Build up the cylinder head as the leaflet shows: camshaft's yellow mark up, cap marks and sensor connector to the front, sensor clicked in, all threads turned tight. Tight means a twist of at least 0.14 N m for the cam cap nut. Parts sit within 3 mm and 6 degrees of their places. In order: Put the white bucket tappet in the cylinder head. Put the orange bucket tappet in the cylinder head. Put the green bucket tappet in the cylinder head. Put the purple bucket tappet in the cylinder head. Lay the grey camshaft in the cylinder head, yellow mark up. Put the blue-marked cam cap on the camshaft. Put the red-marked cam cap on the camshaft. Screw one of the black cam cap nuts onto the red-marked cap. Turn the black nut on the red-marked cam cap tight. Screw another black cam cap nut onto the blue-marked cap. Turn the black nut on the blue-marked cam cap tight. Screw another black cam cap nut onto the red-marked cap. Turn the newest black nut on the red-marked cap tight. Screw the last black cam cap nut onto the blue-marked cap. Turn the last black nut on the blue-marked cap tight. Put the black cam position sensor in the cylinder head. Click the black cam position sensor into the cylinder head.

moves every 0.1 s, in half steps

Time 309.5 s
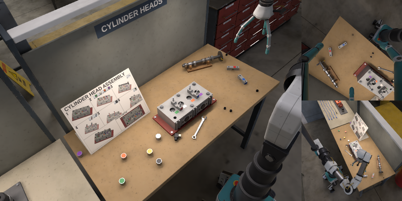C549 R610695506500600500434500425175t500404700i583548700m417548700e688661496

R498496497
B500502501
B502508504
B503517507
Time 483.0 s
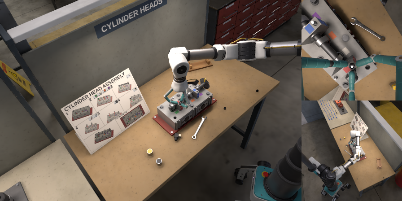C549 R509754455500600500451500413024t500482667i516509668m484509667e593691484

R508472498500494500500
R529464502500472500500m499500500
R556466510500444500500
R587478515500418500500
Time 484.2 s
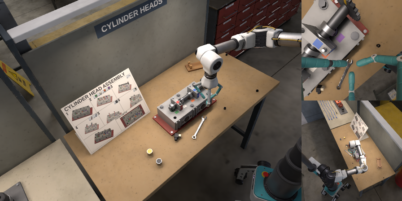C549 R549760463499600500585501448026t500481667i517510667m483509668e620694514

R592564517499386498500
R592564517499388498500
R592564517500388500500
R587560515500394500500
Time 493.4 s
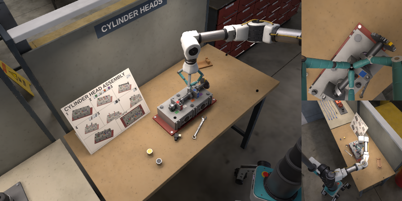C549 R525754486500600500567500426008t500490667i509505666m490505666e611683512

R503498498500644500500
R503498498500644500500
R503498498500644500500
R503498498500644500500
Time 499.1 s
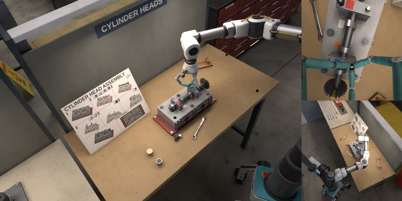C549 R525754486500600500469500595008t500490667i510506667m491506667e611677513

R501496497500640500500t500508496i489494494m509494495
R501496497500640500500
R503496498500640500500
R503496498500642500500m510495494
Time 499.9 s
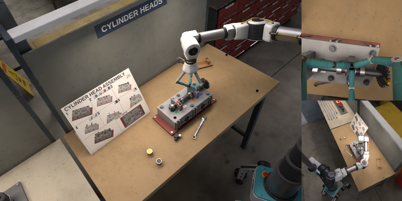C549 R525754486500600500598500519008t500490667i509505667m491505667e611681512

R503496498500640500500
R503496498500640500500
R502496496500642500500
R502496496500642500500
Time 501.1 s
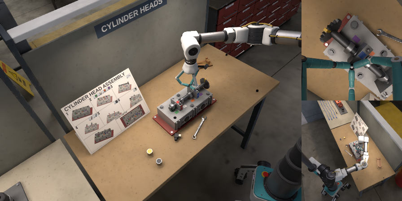C549 R525754486500600500432500427008t500490667i509506667m490505667e611687510

hold
R502496496501516502500i490493494m511495494
Rt500505498i494494496m508497496
Rt500505497i493494495m508497495
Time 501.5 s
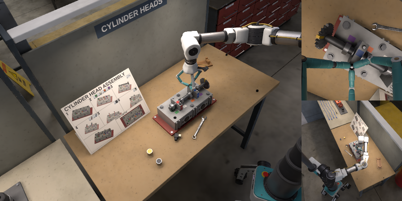C549 R525754486500600500423500436008t500490667i509505667m490506667e612687510

Rt500506497i492494495m509496495
Rt500505497i493495496m508497496
R502496496500498500500t500502499i498498499m503499499
R502496496500494500500t500499500i501500500m499500500
R501496497500478500500t500499500i501501500m499501500
R501498497500458500500t500498500i502501500m499501500
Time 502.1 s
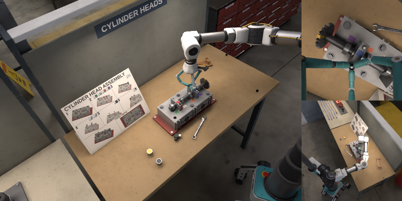C549 R525754486500600500426500433011t500488667i510506668m489506668e611687510

R501498497500424500500t500498500i502501500m498501500
R501498497500392500500t500495500i504502500m496502500
R501496497501372502500
R502496499501364502500
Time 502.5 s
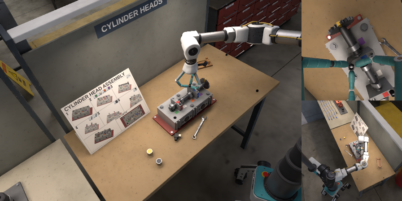C549 R525754486500600500473500404020t500483668i514508668m485508668e611685511

R502498499501360502500
R502498499502360499500
R501498497502360499500
R501496497500360500500
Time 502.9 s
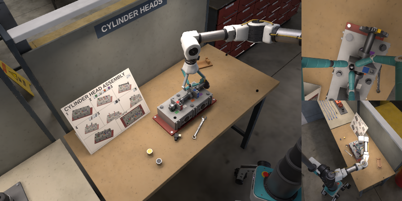C549 R525754487500600500554500416021t500483668i515508668m485509668e611683511

R502496496500360500500
R502498499500360500500
R501498497500360500500
R500496496500362500500
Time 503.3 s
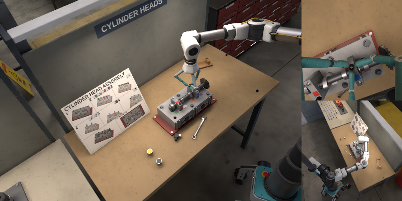C549 R525754487500600500599500485021t500483668i515508668m485509668e611681512

R502496496501362502500
R502496496500360500500
R502498496500360500500
R501498497500360500500
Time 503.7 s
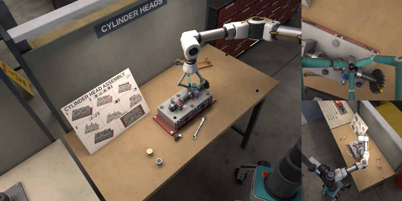C549 R525754486500600500577500564021t500483668i515508668m485509668e611679512

R499498498500360500500
R501496497500360500500
R501498497500360500500
R502498496500360500500
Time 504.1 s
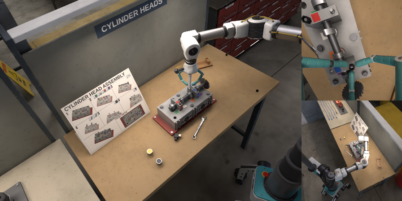C549 R525754486500600500504500600021t500483668i515508668m485509668e611678512

R501498497500360500500
R501496497500360500500
R501496497500362500500
R501496497500368500500
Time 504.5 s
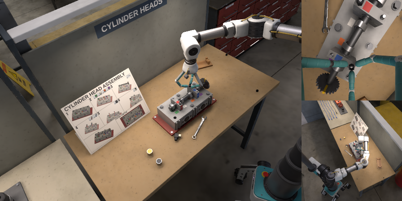C549 R525754486500600500428500569021t500483668i515508668m485509668e610676513

R503498498500408500500
R502498499500452500500
hold
hold
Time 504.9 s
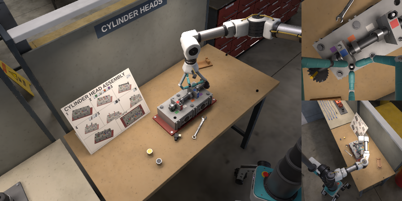C549 R525754487500600500406500535021t500483668i515508668m485509668e611676513

hold
Rt500503500i497498500m503499500
R502498496500502500500t500505500i495497500m505498500
R502498496500504500500t500505500m505497500
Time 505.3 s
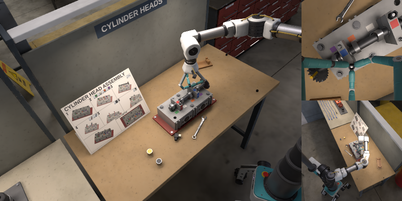C549 R525754486500600500406500535013t500487668i511506668m489507668e610676513

R502498496500506500500t500505500i495497500m504497500
R501496497500518500500t500502500i499500500m504497500
R501498497500534500500t500502498i497499498m503498498
R501498497500570500500t500505496i493496495m506496495
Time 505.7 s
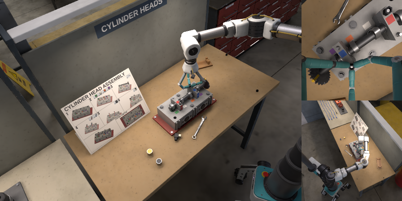C549 R525754486500600500412500548010t500489667i510505668m491506668e611676513

R501498497500604500500t500508495i490495494m508495494
R501496497500628500500t500506497i493496496m506496496
R502496496500638500500t500506496i492495495m508496495
R501496497500640500500t500507496i491495495m509495495
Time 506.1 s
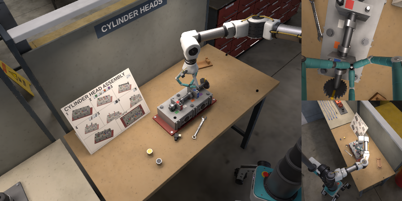C549 R525754486500600500469500595009t500489667i509505667m491505667e611677513

R501496497500640500500t500508496i490494494m510495494
R501496497500640500500
R501496497500640500500
R501496497500642500500e500518496
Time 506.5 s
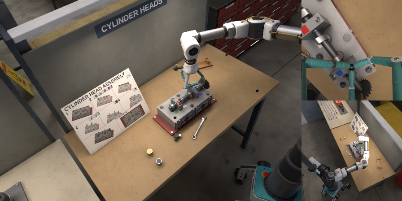C549 R525754486500600499550501586008t500490667i509506667m491505667e611678512

R501496497502642499500
R501496497500642500500
R501496497500640500500
R502496496500640500500
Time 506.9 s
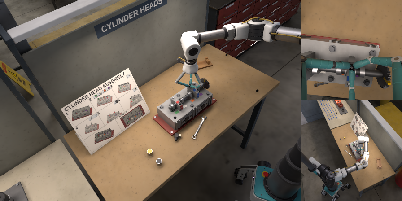C549 R525754486500600500598500519008t500490667i509506667m491506667e611681512

R501496497500640500500
R501496497500640500500
R501496497500640500500
R501496497500640500500
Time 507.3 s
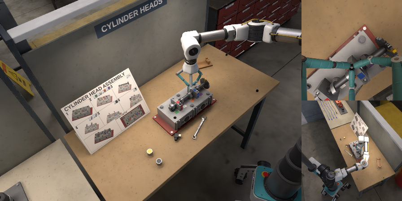C549 R525754486499600500579500439008t500490667i509506667m491506667e611683512

R501496497500642500500
R501496497500642500500
R501496497500640500500
R501496497500640500500
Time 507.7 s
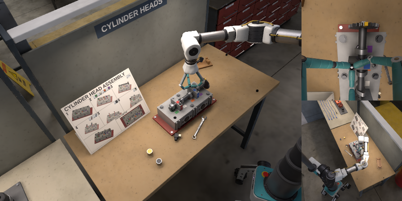C549 R525754487499600500507500400008t500490667i509506667m491506667e612685511

R501496497500640500500
R501496497500642500500
R501496497500634500500
R501496497500594500500
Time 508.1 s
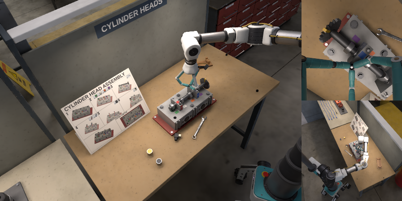C549 R525754486499600500431500427008t500490667i509505667m491506667e612687510

hold
hold
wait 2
Rt500505497i492495495m508496495
R501496497499494498500t500502499i497498499m503499499
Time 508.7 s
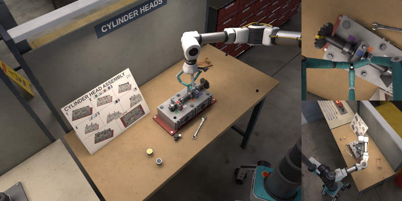C549 R525754486499600500423500436008t500490667i509505667m491505667e612687510

R501496497500480500500t500499500i501500500m499500500
R501496497502460499500t500499500i501501500m499501500
R502496496502424499500t500498500i502501500m498501500
R502498496502392499500m498501500
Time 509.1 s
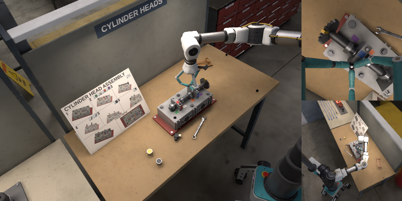C549 R525754486500600500439500421013t500487667i511507668m489506668e611686510

R501498497500370500500t500495500i504502500m496502500
R502498499500364500500t500495500
R502496499500362500500t500497500
R502498496500360500500
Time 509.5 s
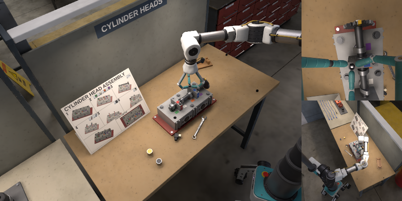C549 R525754486500600500514500401022t500482667i515508668m486508668e611684511

R501498497500360500500t500501500
R501496497502360499500i500500499
R501496497500360500500
R502498496500360500500
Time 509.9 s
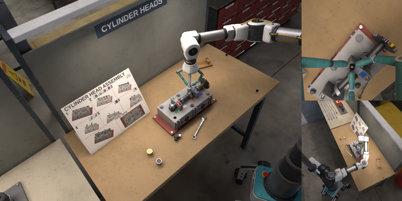C549 R525754486500600500584500445021t500483667i515508667m485508668e611682511

R503498498500360500500
R501496497501360502500
R501496497501360502500
R501498497500360500500
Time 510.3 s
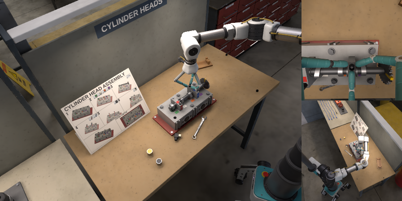C549 R525754486500600500597500526021t500483667i515509667m485508668e611680512

R501498497500360500500
R501498497500360500500
R501496497500360500500
R502496496500362500500
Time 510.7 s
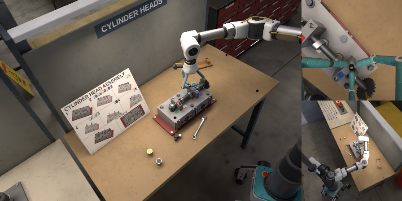C549 R525754486500600500544500590021t500483667i515509667m485508668e611679512

R502496496500362500500
R501498497500360500500
R501498497500360500500
R501498497500360500500
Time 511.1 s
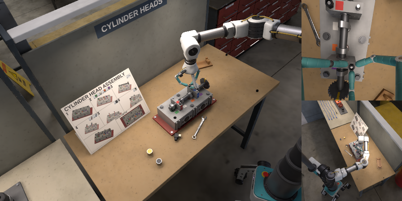C549 R525754486500600500463500593021t500483667i515509667m485508668e610677512

R501496497500360500500
R501496497500368500500
R503498498500408500500
R503498498500452500500
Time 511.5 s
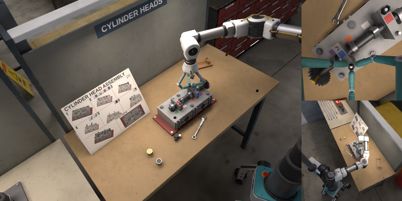C549 R525754486500600500409500542021t500483667i515509667m485508668e610676512

hold
hold
hold
R501498497t500503500i498499500m503499500
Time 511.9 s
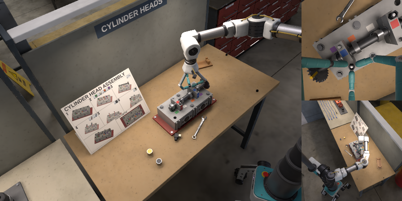C549 R525754487500600500406500535021t500483667i515508667m486508668e610676513

R501498497500502500500t500505500i496498500m505497500
R501498497500504500500t500505500i496498500
R501498497500508500500t500505500i496498500m504497500
R501498497501518502500t500499500i496498500m505497500
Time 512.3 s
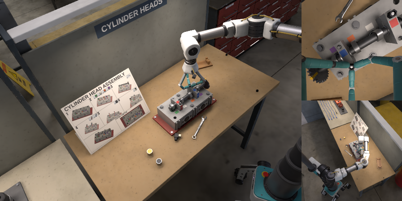C549 R525754487500600500407500538010t500488668i510506667m490506668e610676513

R501498497501534502500t500501499i500499500m501500499
R501498497500570500500t500505498i497498498m504498497
R502498496500604500500t500509495i493496495m507495494
R500498496500628500500t500510494i489495493m510493493
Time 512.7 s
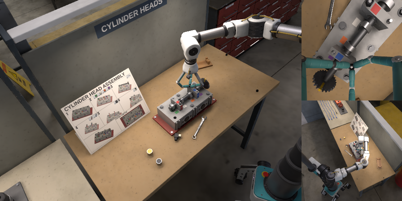C549 R525754487500600500433500574009t500489667i510505667m491506667e611677513

R500496496500638500500i490495494
R501496497500640500500t500508496
R501496497500640500500i492494495
R501496497500640500500
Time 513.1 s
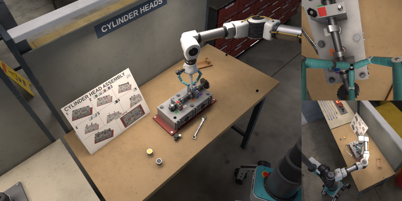C549 R525755487500600500511500599008t500489667i509506666m491505667e611678512

R501496497500640500500
R501496497500640500500
R501496497500640500500
R501496497500642500500e500516496
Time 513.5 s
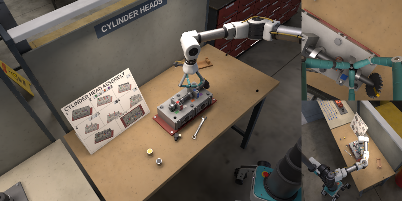C549 R525755486500600500582500558008t500490667i509506666m491505667e611679512

R501496497500642500500
R501496497500642500500
R501496497500640500500
R501496497500640500500
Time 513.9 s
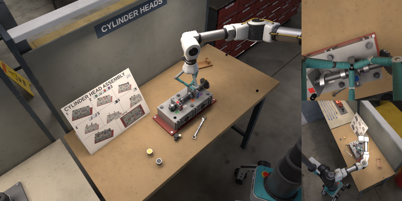C549 R525755486500600500597500476008t500490667i509506667m491505667e611682512

R501496497500640500500
R501496497500640500500
R501496497500640500500
R501496497500640500500
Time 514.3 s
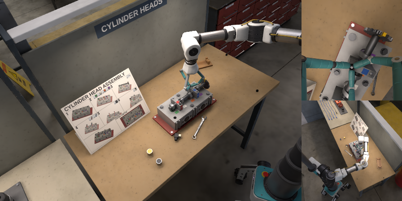C549 R525755486499600500547500412008t500490667i509506667m491505667e611683511

R501496497500642500500
R501496497500642500500
R501496497500642500500
R501496497500640500500
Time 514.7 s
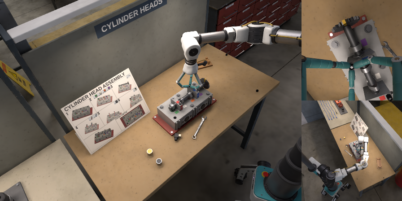C549 R525755486499600500464500407008t500490667i509506667m491505667e612685511

R501496497500632500500
R501496497500594500500
hold
hold
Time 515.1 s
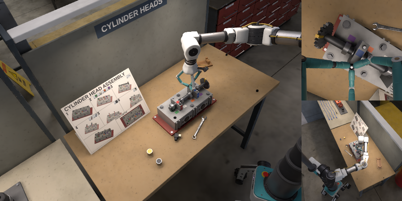C549 R525755486499600500423500436008t500489667i509506667m491505667e611687510

Rt500505498i494496496m507496496
hold
Rt500504498i495497497m506497497
R501492497t500502499i498499499m502499499
R501490497500494500500t500500499i501500500m499500500
R501490497500480500500t500499500i501500500m499501500
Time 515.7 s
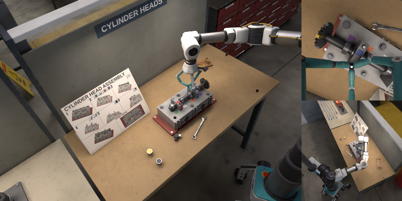C549 R525754486499600500424500435011t500488668i510506667m490505668e611687510

R501492497500458500500t500498499i501501499m498501499
R502496496502424499500t500498499i502501499
R501498497502392499500t500496500i504502500m495503500
R502498499500372500500
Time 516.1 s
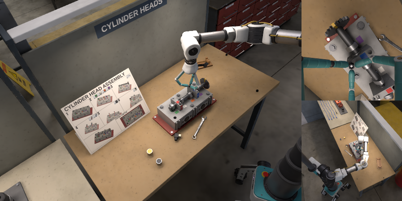C549 R525754486500600500463500407019t500484667i514508667m486508667e611685510

R502498499500364500500
R503498498500360500500
R502498496502360499500
R501496497502360499500
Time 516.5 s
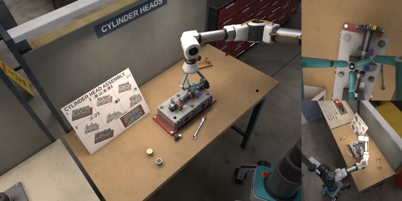C549 R525754487500600500544500410021t500483667i515508667m485509668e611683511

R501496497500360500500
R501498497500360500500
R502498499500360500500
R502496496500360500500
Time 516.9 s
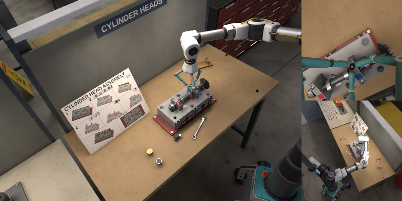C549 R525754487500600500596500474021t500483667i515508667m485509668e611681512

R502496496500360500500
R502498496500360500500
R501498497500360500500
R501498497500362500500
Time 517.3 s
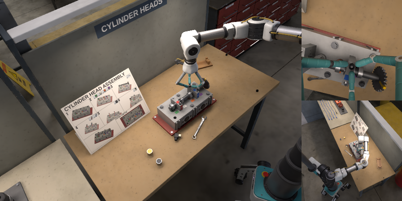C549 R525754486500600500584500555021t500483667i515508667m485509668e611679512

R501496497500362500500
R501496497500360500500
R501498497500360500500
R501498497500360500500
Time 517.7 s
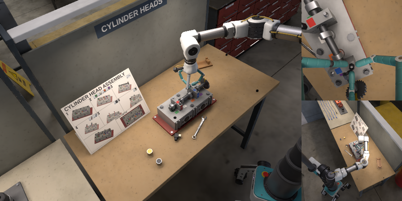C549 R525754486500600500515500599021t500483667i515508667m485509668e610678512

R502498496500360500500
R502496496500360500500
R501496497500360500500
R501496497500360500500
